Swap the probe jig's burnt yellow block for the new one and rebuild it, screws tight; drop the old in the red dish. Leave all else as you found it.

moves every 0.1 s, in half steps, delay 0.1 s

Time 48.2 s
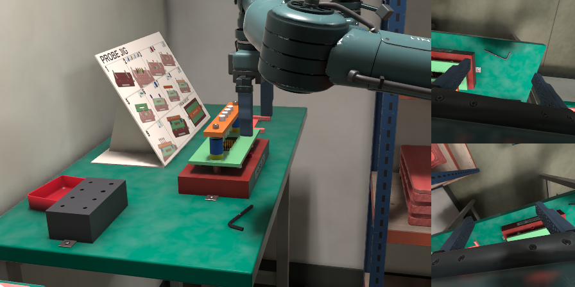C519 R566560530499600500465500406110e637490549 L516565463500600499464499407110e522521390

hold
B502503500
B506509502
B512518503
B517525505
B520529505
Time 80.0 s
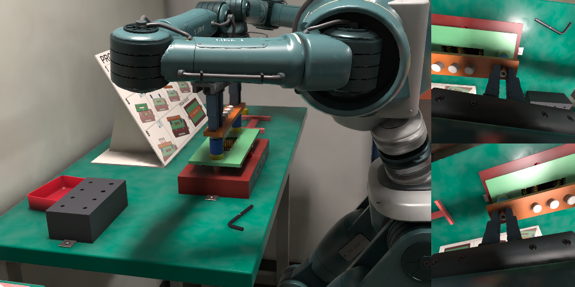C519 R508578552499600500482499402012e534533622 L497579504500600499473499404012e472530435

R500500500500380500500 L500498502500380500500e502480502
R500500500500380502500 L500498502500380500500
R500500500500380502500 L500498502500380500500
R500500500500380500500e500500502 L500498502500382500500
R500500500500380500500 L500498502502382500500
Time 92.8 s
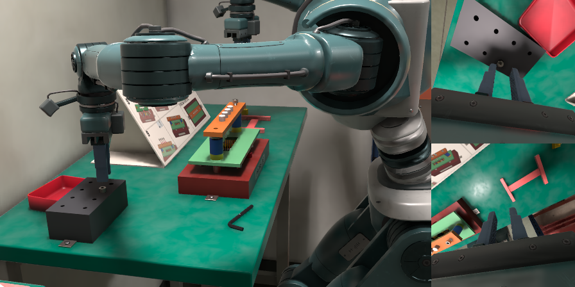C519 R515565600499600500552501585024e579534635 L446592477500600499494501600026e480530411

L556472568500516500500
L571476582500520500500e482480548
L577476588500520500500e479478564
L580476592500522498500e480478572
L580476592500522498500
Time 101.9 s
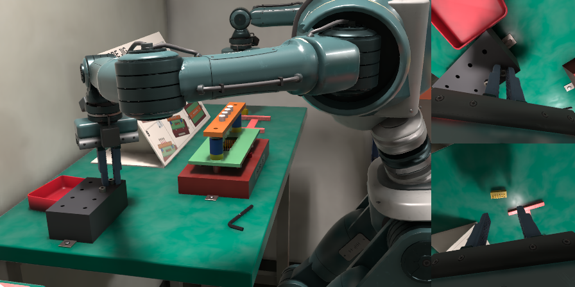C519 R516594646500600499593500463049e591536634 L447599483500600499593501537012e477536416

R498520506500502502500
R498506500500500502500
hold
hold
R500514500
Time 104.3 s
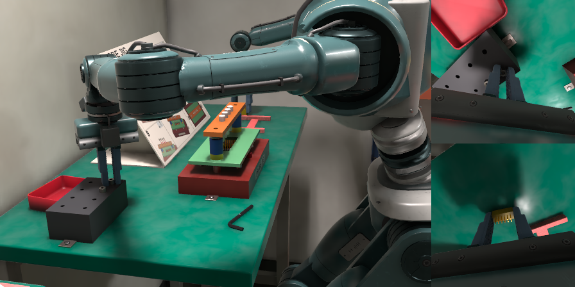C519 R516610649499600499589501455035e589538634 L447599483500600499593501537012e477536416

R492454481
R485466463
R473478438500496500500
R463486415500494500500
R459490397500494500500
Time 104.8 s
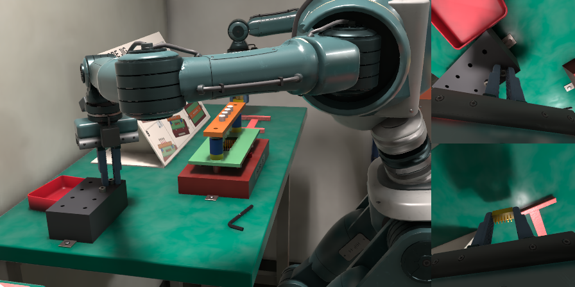C519 R513600642499600500590501456035e588538634 L447599483500600499593501537012e477536416

R457490391500494500500
R455490391
R455490391498494498500
R455488389498494500500e423510496
R455488389500494500500
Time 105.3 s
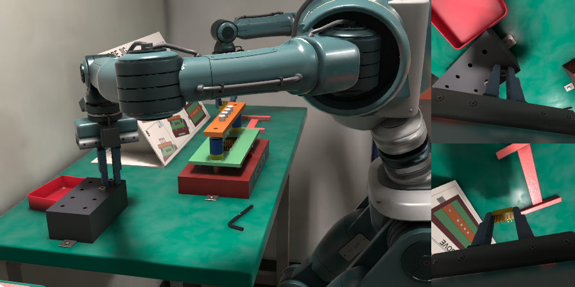C519 R502598613499600500592501460035e575542635 L447599483500600499593501537012e477536416

R455488391500494500500
R455490391498494500500
R455490389498494500500
R455488391500494500500
R455488391500494500500
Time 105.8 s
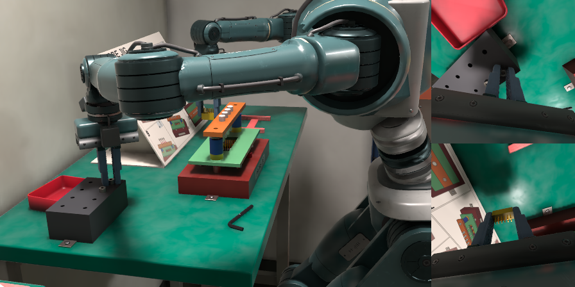C519 R489594580499600500594500466035e544546627 L447599483500600499593501537012e477536416

R455488391500494500500e403500444
R455490389500494502500e406496435
R455490391500496502500
R455490391500496500500
R457490395498494500500
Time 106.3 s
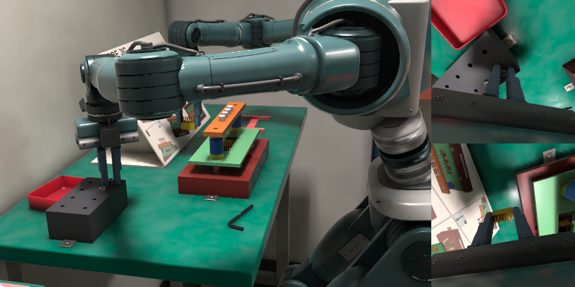C519 R477591550499600500596501470035e519546608 L447599483500600499593501537012e477536416

R462490409498494502500
R470492428500496502500
R480502451
R487516469500498500500
R488538471
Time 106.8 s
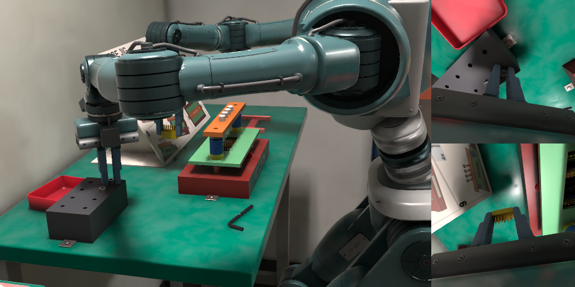C519 R470590531499600500597501474035e510546594 L447599483500600499593501537012e477536416

R485558465498498500500
R487564467e492524473
R490562475500498502500
R495556484
R500548494
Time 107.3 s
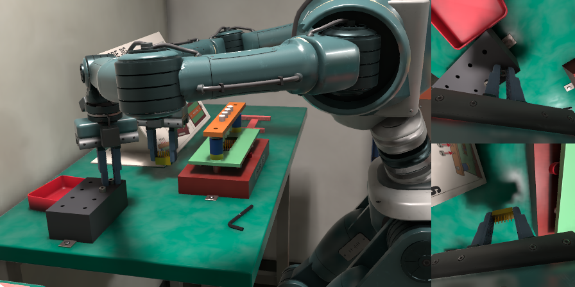C519 R466604523499600500597501475035e507552587 L447599483500600499593501537012e477536416

R500528498
hold
hold
R500502500500500500517 L500500500500500500514
hold
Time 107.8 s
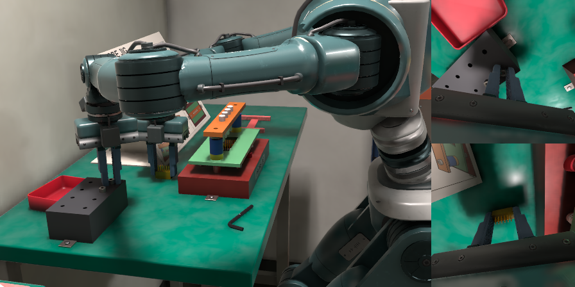C519 R466610522499600500597501476035e508555586 L447599483500600499593501537012e477536416

hold
hold
R500494500 L500496500
R498474500 L502478500
R500452500500500500504 L506456496500502500500
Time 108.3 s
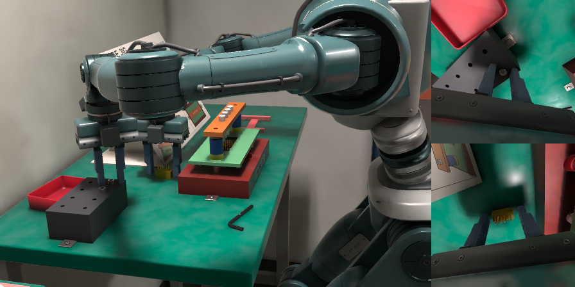C519 R466608522499600500597501476052e508554586 L447597483500600499593501537026e477535416

R506438502 L519446484500510500500
R514436503 L536448471500520498500
R531426506 L557446457498532498500
R549416508 L572442446498540500500
R561410509e506452528 L577440441500542500500
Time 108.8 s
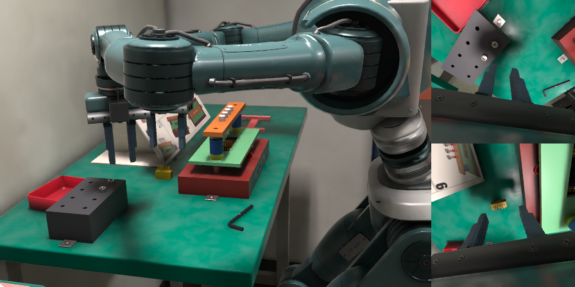C519 R471591523499600500597501476056e507548588 L456584476500600498598501520026e481530408

R561412511e508434529 L579440439500542498500
R555428510500500498500e510440527 L577442441500542498500
R549450508 L572446446500538498500
R557468509e516454525 L557458457500530498500
R571476512e521458530 L540470469498522498500
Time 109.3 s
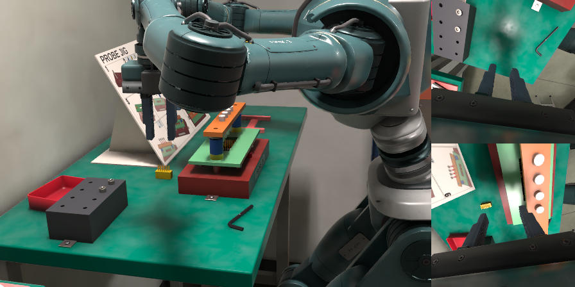C519 R486573526499600500597501476056e510535595 L476569461499600499599501483026e494526391

R575484514e521478530 L523484484498512498500
R567494513
R543508507
R520518502
hold
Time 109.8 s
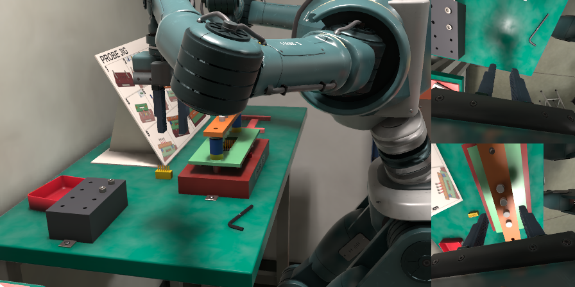C519 R502571529499600500597501476056e514529602 L480566458500600498597500476026e498526388

R502506500
hold
hold
R500520500
R500540500
R500548500
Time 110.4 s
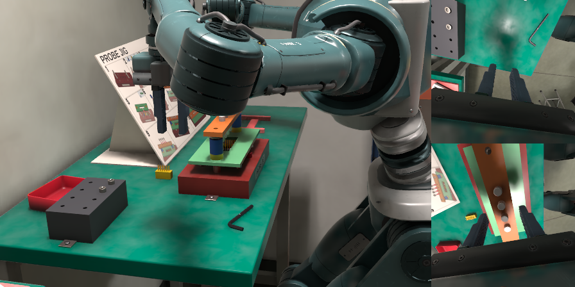C519 R502577529499600500597501476056e514533602 L480566458500600498597500476026e498526388

R500544498
R500526498
hold
R500500500
hold
R500500500500500500460
R500500500500500500460
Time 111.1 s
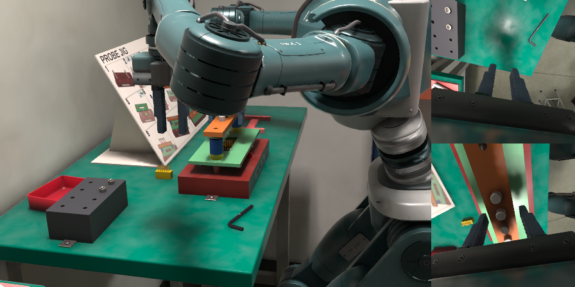C519 R502583528499600500597501476056e514536602 L480566458500600498597500476026e498526388

R500500500500500500460
R500500500500500500460
R500500500500500500490
R500500500500500500490
R500500500500500500490
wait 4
R500490500
R500480500
